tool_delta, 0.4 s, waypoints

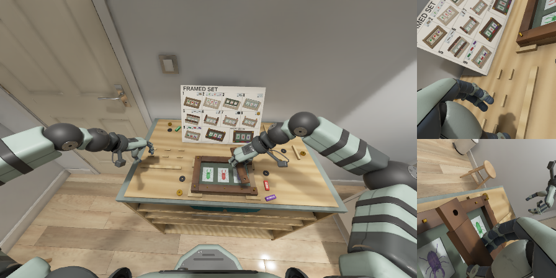R 126 485 310, -3 99 16, -98 0 -19, 25, tips 12 21 104, 20 59 105, 5 58 105, -9 36 47. L -265 478 346, 0 100 -1, -57 -1 -82, 43, tips 12 -11 105, 20 -67 106, 5 -67 105, -9 -34 55. Base. Head 0 47. Camera 1449, 0 73 68, 100 0 0

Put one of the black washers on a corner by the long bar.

R500499500500500500485t501517495i499494498m500489496r500500500 L501500500500500500501t500500500i500499500m500500500r500500499 B519542410
